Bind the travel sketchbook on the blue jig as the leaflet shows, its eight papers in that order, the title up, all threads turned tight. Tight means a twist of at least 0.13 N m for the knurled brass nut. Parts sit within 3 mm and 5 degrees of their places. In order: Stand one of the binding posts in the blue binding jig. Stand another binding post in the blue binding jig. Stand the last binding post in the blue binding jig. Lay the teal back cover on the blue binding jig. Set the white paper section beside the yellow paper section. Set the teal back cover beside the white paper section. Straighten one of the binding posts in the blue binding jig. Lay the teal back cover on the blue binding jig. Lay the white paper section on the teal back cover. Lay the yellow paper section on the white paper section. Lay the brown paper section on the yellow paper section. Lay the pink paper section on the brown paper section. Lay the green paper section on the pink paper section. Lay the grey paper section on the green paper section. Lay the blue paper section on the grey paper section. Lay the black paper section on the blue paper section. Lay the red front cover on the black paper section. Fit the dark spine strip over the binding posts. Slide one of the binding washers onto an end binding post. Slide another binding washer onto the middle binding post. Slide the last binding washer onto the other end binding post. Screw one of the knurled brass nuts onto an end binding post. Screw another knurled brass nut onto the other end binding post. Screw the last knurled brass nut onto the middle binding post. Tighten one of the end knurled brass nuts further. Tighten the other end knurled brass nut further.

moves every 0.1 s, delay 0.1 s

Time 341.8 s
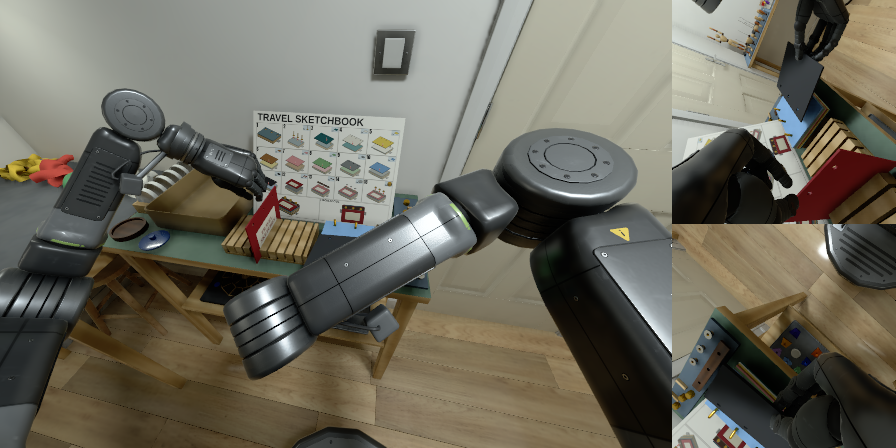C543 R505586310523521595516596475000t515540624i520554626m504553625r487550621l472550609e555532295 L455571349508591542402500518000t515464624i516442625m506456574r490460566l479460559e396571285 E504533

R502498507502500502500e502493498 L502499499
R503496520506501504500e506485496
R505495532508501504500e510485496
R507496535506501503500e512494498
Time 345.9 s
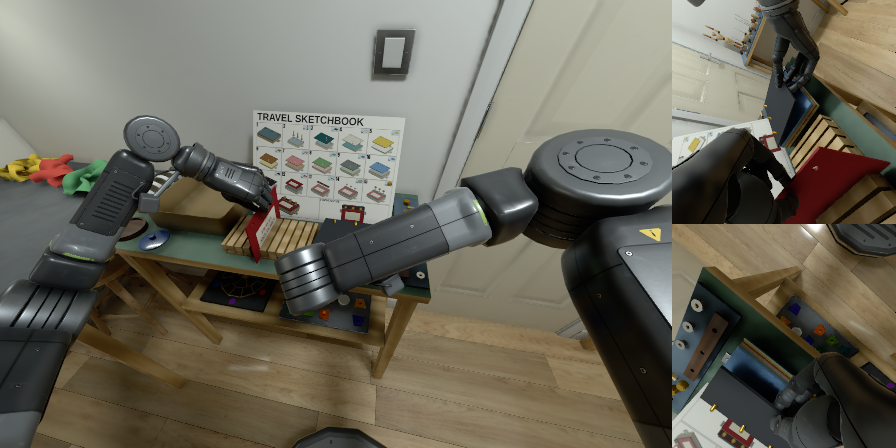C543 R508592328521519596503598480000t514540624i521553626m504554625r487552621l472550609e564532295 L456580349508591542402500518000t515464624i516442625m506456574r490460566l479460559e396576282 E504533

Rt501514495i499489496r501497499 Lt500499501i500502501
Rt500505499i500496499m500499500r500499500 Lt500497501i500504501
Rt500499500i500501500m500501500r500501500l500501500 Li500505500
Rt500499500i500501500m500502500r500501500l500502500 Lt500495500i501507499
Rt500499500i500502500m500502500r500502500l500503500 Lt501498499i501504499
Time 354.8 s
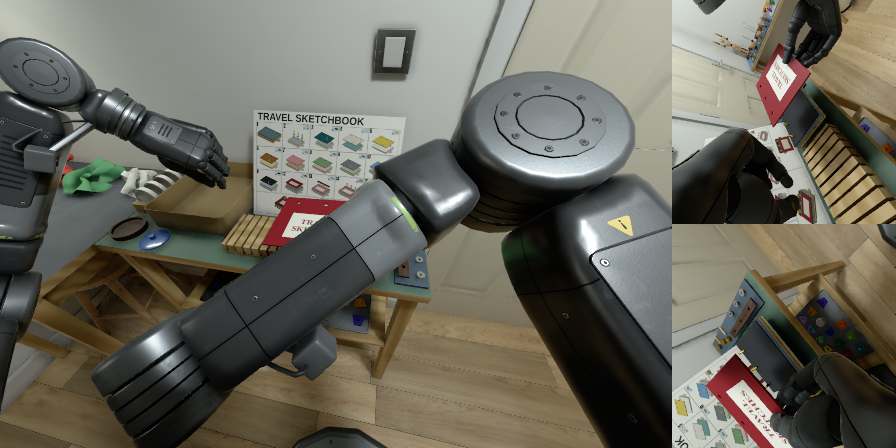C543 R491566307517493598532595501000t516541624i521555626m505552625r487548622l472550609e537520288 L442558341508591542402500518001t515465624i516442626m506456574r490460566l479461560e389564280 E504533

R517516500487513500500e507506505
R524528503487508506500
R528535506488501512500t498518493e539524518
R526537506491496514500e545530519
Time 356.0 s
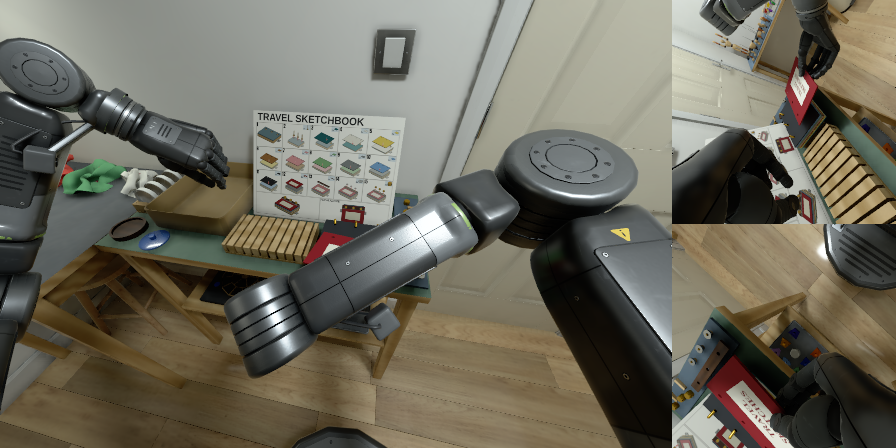C543 R505586310522521595515596475000t515541624i521555626m505552625r487548622l472550609e556532295 L442558341508591542402500518001t515465624i516442626m506456574r490460566l479461560e389564280 E504533

R509495538507491497500m500496499r501496498e517483495
R508498536504494498500e515495498
R507503530
R505506523
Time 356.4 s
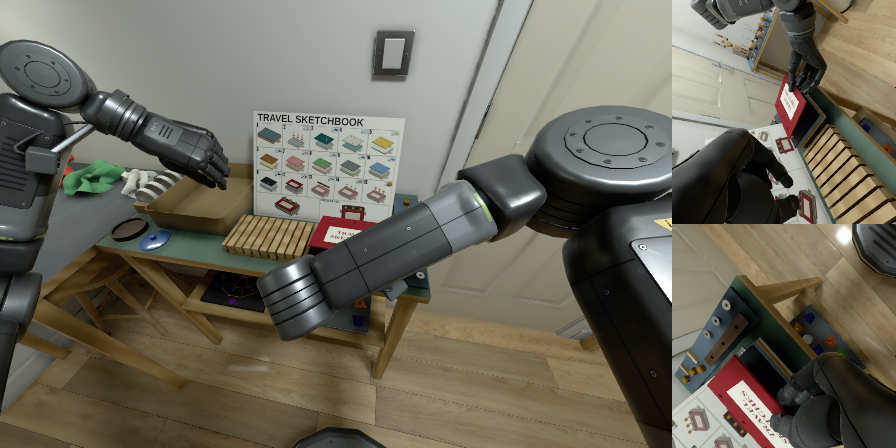C543 R507585323514513598520597484000t515541624i521555626m505552626r487548622l472550609e561527294 L442558341508591542402500518001t515465624i516442626m506456574r490460566l479461560e389564280 E504533

R503505512
hold
hold
hold
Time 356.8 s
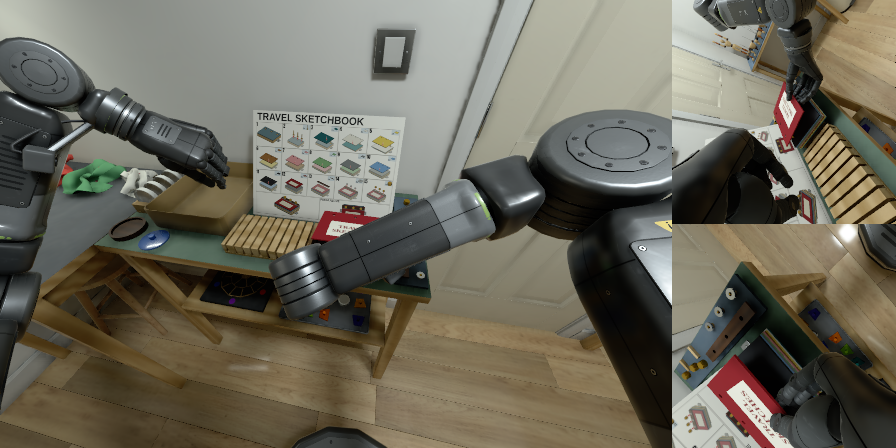C543 R508587328514513598520597484000t515541624i521555626m505552626r487548622l472550609e563528294 L442557341508591542402500518001t515465624i516442626m506456574r490460566l479461560e389564280 E504533

hold
R501502499
R501506499
R501508498
R501508498
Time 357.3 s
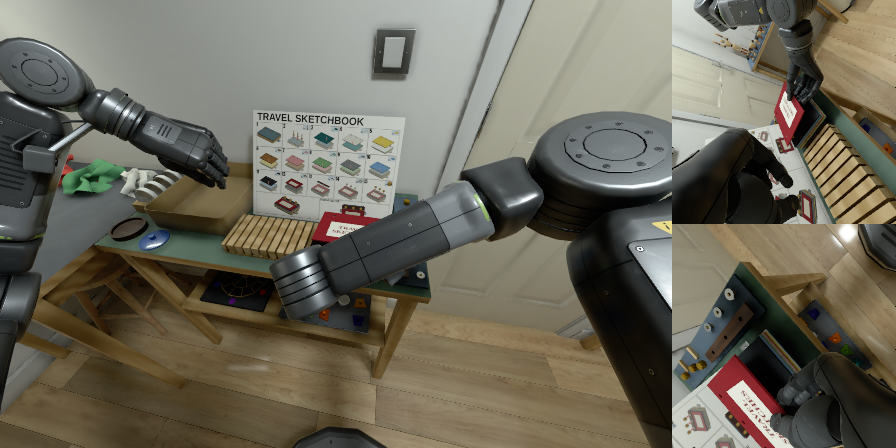C543 R508588328514513598520597484000t515541624i521555626m505552626r487548622l472550609e563528294 L442557341508591542402500518001t515465624i516442626m506456574r490460566l479461560e389564280 E504533

R501507499
R501507499
R501504499501500500500t497518492m500497498
hold
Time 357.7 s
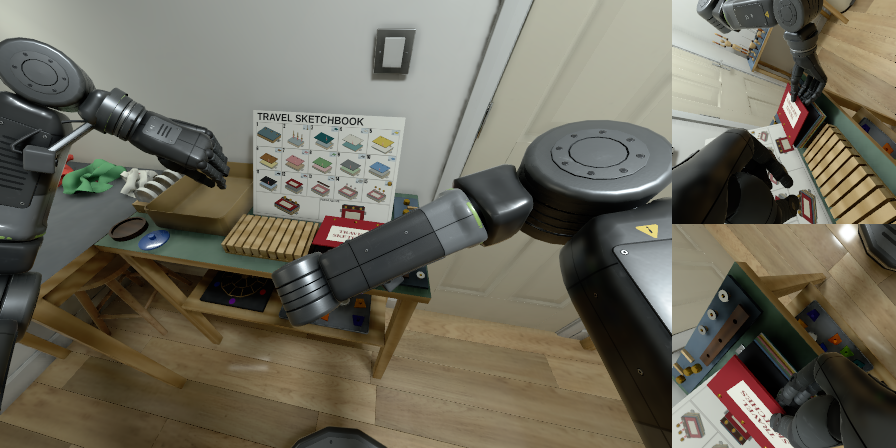C543 R508591328514513598520597484000t515541624i521555626m505552626r487548622l472550609e562530295 L442557341508591542402500518001t515465624i516442626m506456574r490460566l479461560e389564280 E504533

hold
hold
R501498500498500500500
R501496501496499500500t498514495i500490496m500498499r501497498
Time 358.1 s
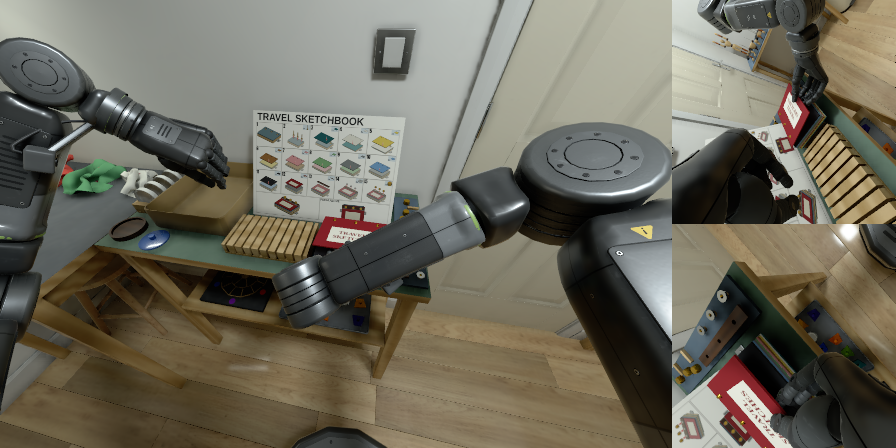C543 R508592328514513598520597485000t515541624i521555625m504552625r487548621l472550609e562531295 L442557341508591542402500518001t515465624i516442626m506456574r490460566l479461560e389564280 E504533

Rt499505499i500497499m500499500r500499500
R501497500498500500500t500499500i500501500m500501500r500501500l500501500
Rt500499500i499502500r500501500l500502500
Rt500499500i500502500m500502500r500502500l500503500
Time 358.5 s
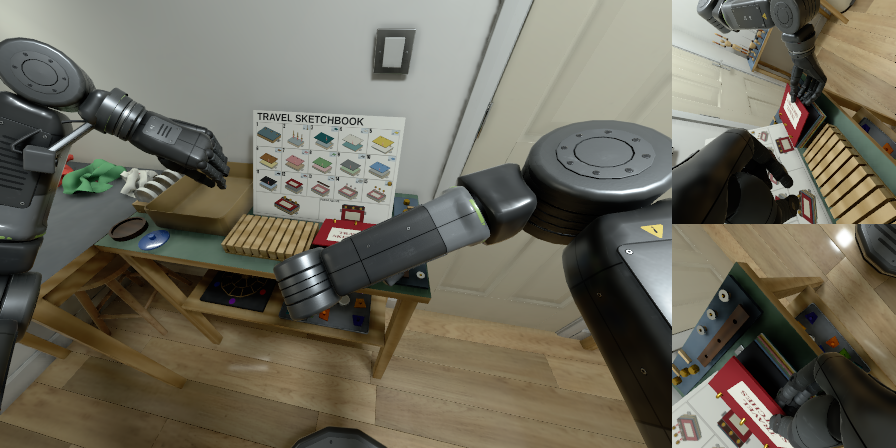C543 R508591328513516598521596481000t516540625i521556626m504553626r487548622l472550609e563530295 L442557341508591542402500518001t515465624i516442626m506456574r490460566l479461560e389564280 E504533

Rt499498500i500502500m500503500r500503500l500503500
Rt499494500i500505500m500507500r500507500l499507500
Rr501507500l500510500
Rm500507500r501507500l501507500
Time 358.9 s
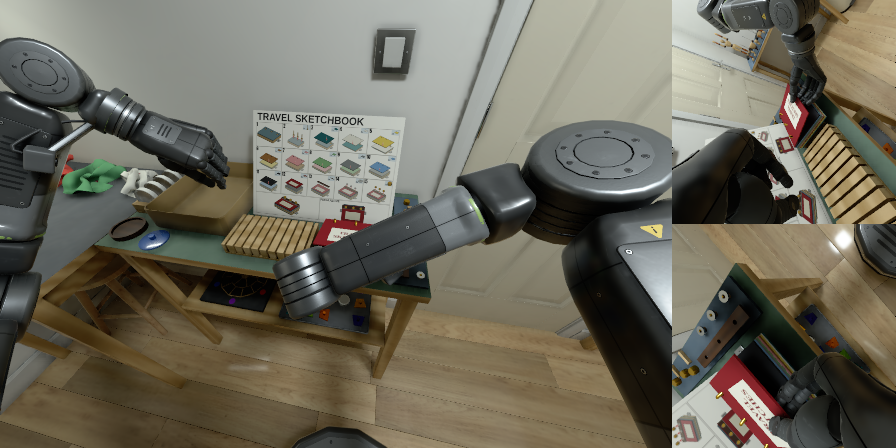C543 R508591328513517598521596481005t515537625i521559626m504555625r487552622l472554609e563530295 L442557341508591542402500518001t515465624i516442626m506456574r490460566l479461560e389564280 E504533

Ri500499500m500507501r500507500l501505500
R501500498m499508502
R500499490m499509503l500502500
R499496481
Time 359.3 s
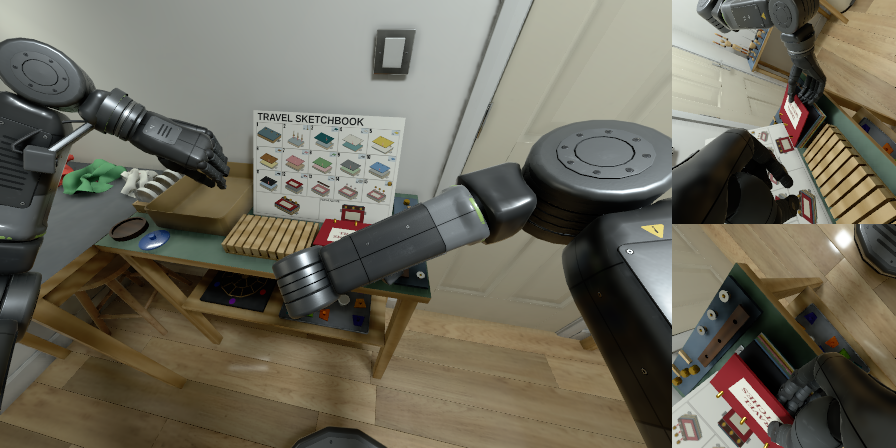C543 R508591328513517598520596481011t515533625i520561626m504557624r488559621l473562609e563530295 L442558341508591542402500518001t515465624i516442626m506456574r490460566l479461560e389564280 E504533

R498488473500500501500m499508502
R498479471499501502500t500498500i501502500m500502500r500502500l500502500
R502478478496505506500t500493499i501507499m500504499r500507500l500508500
R507481488492509510500t500491499i500510499m501505499r500509500l500509500
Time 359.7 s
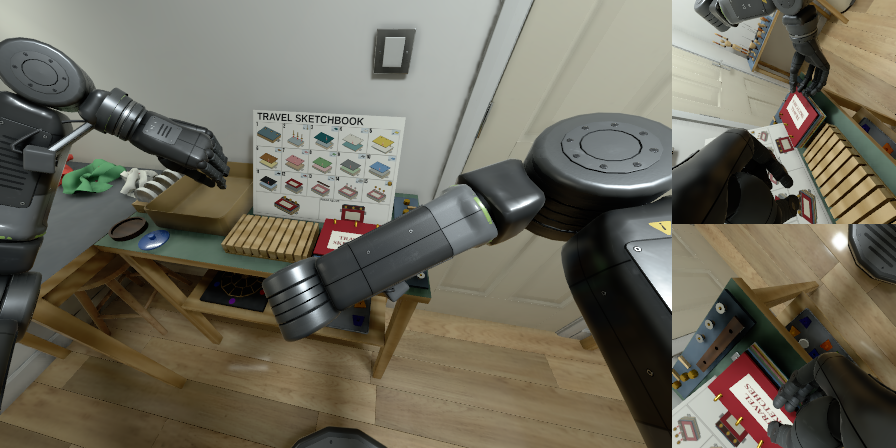C543 R507587320513518598519596480016t515533625i521561626m503566626r487562621l473563609e562528294 L442557341508591542402500518001t515465624i516442626m506456574r490460566l479461560e389564280 E504533

R511486498490512514500t500492500i500508500
R511490502489512515500
R511492503490512515500
R511492503490512514500l500501500
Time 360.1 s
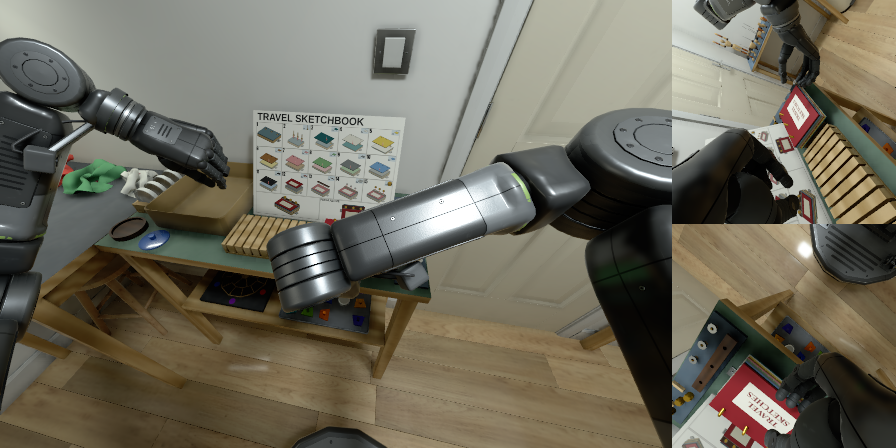C543 R510582317522532592501595467032t515523624i521570625m504571625r487571622l473572609e569527293 L442557341508591542402500518001t515465624i516442626m506456574r490460566l479461560e389564280 E504533

R512491503490512514500
R512491503489512514500
R512491504489512515500
R512492504489512515500
